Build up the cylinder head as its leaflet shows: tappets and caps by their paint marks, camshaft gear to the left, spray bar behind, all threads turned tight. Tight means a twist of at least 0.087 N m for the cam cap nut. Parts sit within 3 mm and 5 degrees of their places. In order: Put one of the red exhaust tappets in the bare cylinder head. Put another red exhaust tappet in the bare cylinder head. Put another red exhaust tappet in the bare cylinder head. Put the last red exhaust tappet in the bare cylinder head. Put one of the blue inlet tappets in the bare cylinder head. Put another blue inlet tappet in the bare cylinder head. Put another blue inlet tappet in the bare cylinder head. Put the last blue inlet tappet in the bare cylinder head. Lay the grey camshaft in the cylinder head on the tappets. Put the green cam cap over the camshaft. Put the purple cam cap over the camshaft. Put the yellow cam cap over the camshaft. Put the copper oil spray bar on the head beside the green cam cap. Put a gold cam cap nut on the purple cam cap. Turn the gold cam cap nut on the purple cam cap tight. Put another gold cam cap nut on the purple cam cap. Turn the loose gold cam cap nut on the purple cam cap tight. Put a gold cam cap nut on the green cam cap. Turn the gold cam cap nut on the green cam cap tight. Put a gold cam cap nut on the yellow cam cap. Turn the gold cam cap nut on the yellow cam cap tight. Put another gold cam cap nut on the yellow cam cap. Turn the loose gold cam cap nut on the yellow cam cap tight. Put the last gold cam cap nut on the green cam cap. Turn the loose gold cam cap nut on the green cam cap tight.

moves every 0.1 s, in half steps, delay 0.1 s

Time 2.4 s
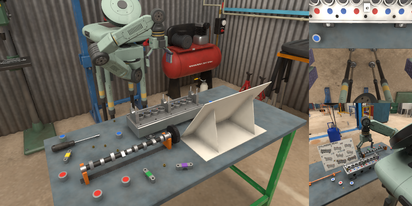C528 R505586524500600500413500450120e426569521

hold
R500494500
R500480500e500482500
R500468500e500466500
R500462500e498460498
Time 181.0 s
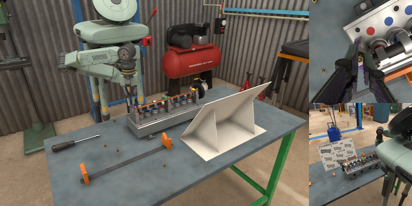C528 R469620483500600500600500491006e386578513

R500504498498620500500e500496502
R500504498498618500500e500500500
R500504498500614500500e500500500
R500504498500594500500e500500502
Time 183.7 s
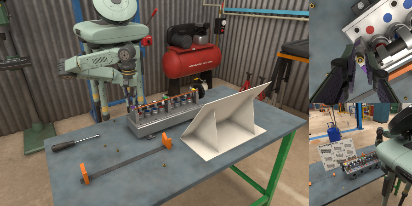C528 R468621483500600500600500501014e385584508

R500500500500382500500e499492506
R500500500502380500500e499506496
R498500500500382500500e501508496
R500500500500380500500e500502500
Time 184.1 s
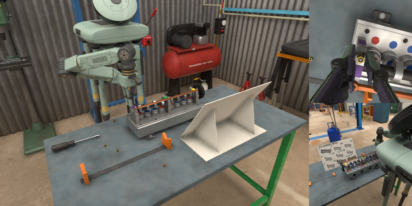C528 R468621483500600500565500576014e385584509

R500500500500380500500e501494504
R500500500500380502500e501490504
R500500500500382500500e500502498
R500500500500380500500e501506496
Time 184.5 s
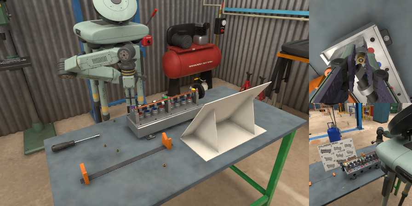C528 R468621483500600500485500599014e385583509

R500500500500382500500e500502500
R500500500500382502500e500496502
R500500500500380502500e500498500
R500500500502382500500e500500500
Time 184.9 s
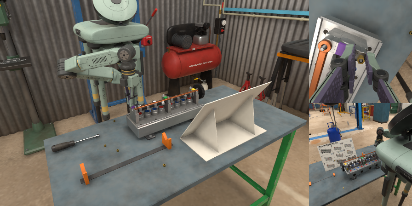C528 R468621483500600500415500553014e385584509

R500500500502382500500e500500500
R500500500500380500500e500500500
R500500500500394500500e499494504
R498500498500412500500e499508496
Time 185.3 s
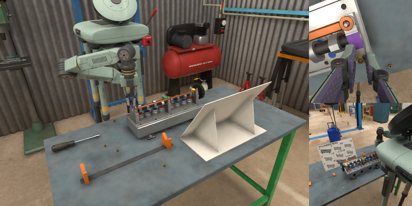C528 R468621483500600500405500470014e385584509

R498500498500444500500
R500500500500474500500
R500500500
hold
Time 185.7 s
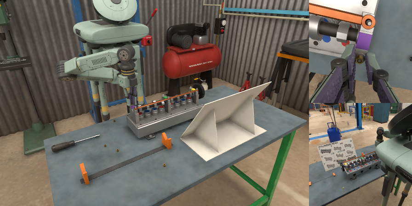C528 R468621483500600500427500432014e385586507

hold
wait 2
R500502500
hold
hold
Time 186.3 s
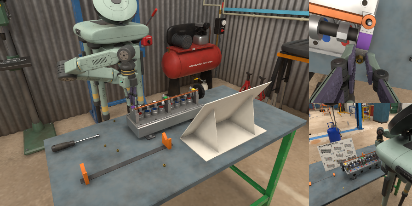C528 R468621483500600500427500432014e385586507

R500500500500500500492
hold
hold
hold
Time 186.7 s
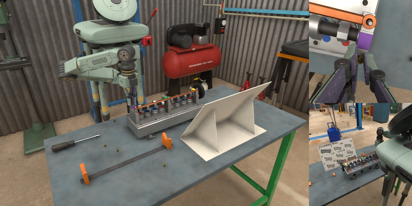C528 R468621483500600500427500432008e385586507

hold
R500498498500518500500
R500496500500546500500
R500496500500576500500e499448537
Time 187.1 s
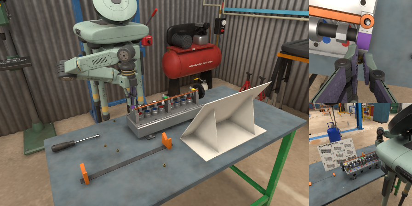C528 R468621483500600500421500439007e385586508

R500496500500602500500e501446538
R500496500498614500500e502468522
R500496500498618500500e501490508
R502496500498618500500e500498500
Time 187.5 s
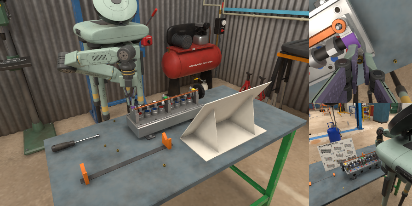C528 R468621483500600500400500506007e385577514

R502496500500620500500e500502498
R502496500500618498500e499504496
R502496500498620498500e499506496
R502496500498620500500e499504496
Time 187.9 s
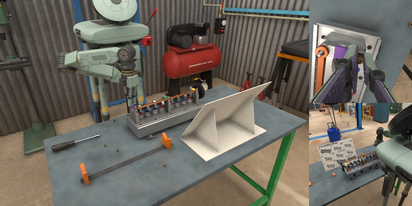C528 R468621483500600501440499580007e385577514

R502496500498618500500e503492504
R502496500498620500500e501490506
R502496500498620498500e500498502
R502496498500618498500e499504496
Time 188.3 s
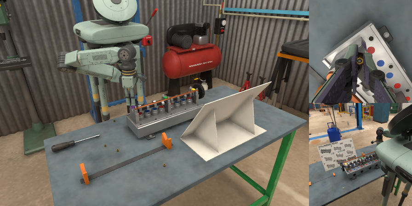C528 R468621483499600500521500598007e385577514

R502496498500620500500e501504494
R502496498498620500500e501504496
R502496498498618500500e502502498
R502496498498620500500e500500498
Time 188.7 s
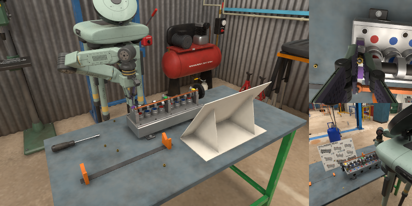C528 R468621483500600500588500548007e385578513

R502496498498620500500e500494502
R500496498498618500500e501494504
R500496498500618500500e500498500
R500496498500618500500e500502498
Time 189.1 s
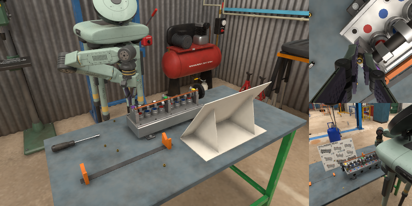C528 R468621483500600500594500465007e386577513

R500496498498620500500e500502498
R500496498498606500500e500498502
R500496498500588500500e501492504
R500496500500558500500e501492504
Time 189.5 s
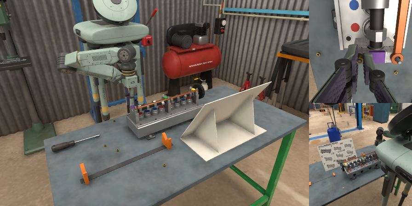C528 R468621483500600500540500408007e385578513

R500496500500528500500
hold
hold
R500500500500500500500
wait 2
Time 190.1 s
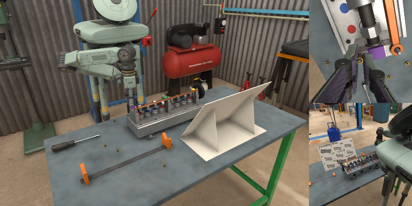C528 R468621483500600500522500402007e385577514

hold
R500500500500500500508
hold
hold
hold
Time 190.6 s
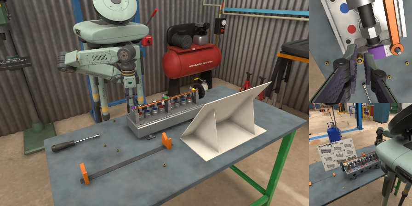C528 R468621483500600500522500402013e385577514

R500500500500496500500
R500498502500472500500
R500496502500444500500
R500496500500416500500
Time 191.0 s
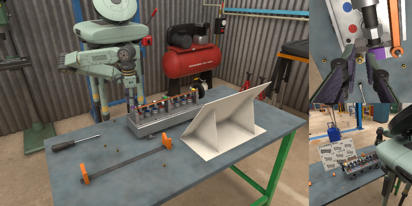C528 R468621483500600500534500406015e385578513

R500498500500394500500e500528480
R500500500500384500500e501508494
R500498500500382500500e500498500
R500500500500380500500e500500500
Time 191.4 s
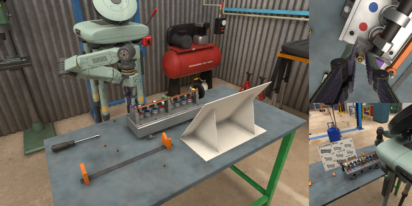C528 R468620483500600500589500455015e385583509

R500500500500380500500e500498502
R500500500500380500500e501496504
R500498500500378500500e502502498
R500500500500380500500e501504496
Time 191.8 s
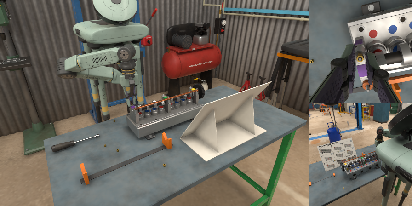C528 R468620483500600500592500538015e385583509

R500500500500382500500e500500500
R500500500500382500500e501494504
R500500500500382500500e501494504
R500500500500380500500e501504496
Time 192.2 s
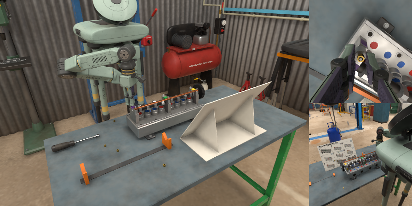C528 R468620483500600500531500595015e385583509

R500500500500382500500e501506496
R500500500500380500500e500500500
R500500500500378500500e501494504
R500500500500380502500e501492504
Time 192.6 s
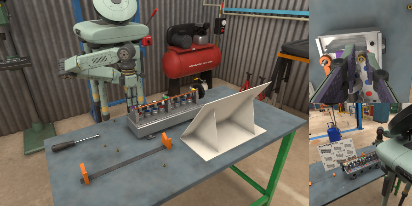C528 R468620483500600500448500586015e385584508

R500500500500382502500e501504496
R500500500500382500500e499508496
R500500500500382500500e498502500
R500500500500382500500e499494504
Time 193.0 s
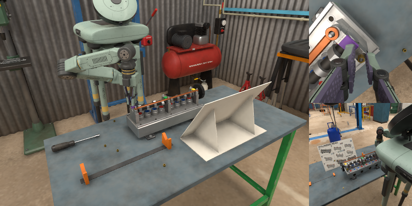C528 R468620483500600500401500517015e386584508

R500500500500384500500e499492506
R498500500500396500500e500506498
R498500498500420502500
R500500498500450502500
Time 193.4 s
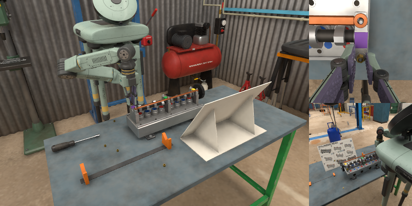C528 R468620483500600500418500443015e385584509

hold
R500500500500498500500
hold
R500500500500500500485
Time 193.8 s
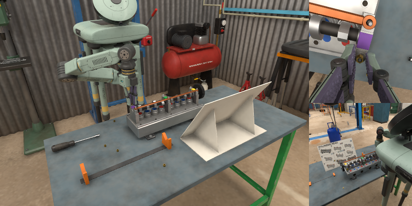C528 R468620483500600500427500432015e386587506

hold
hold
hold
hold
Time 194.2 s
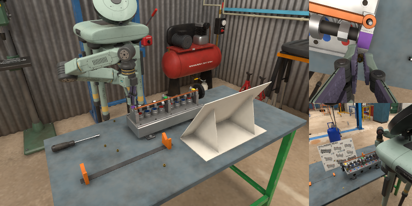C528 R468620483500600500427500432008e386587506

hold
R500500500500504498500e497496507
R500502500500526498500e495482517
R500504500500554500500
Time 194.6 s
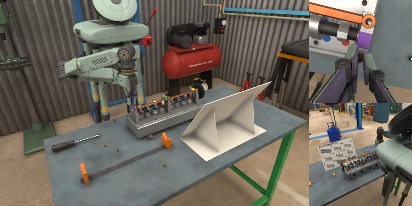C528 R468620483500600500425500434006e386587506

R500504500500582500500
R500504500500602500500e497454537
R500504500500614500500e499466529
R500504500500614500500e498486513
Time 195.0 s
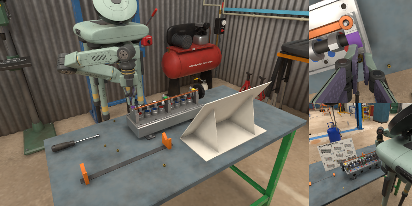C528 R468620483500600500401500490006e385579513

R500504500500614500500e498500502
R500504500500616500500e499508494
R500504500500618500500e499506496
R500504500500616500500e498498502
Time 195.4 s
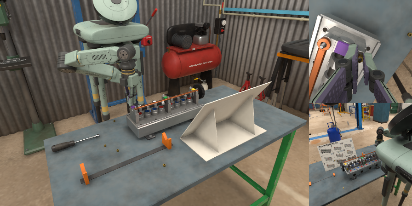C528 R468620483500600500424500566006e385577514

R500504500498618500500e500500502
R500504500498616500500e500504498
R500504500500614500500e499506496
R500504498500616500500e500500500
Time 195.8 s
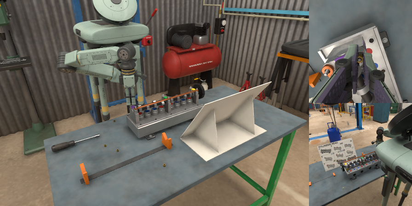C528 R468620483500600500497500600006e385577514

R500504498500616500500e499506496
R500504498500614500500e500502498
R500504498500616500500e500498500
R500504498500618500500e500498502
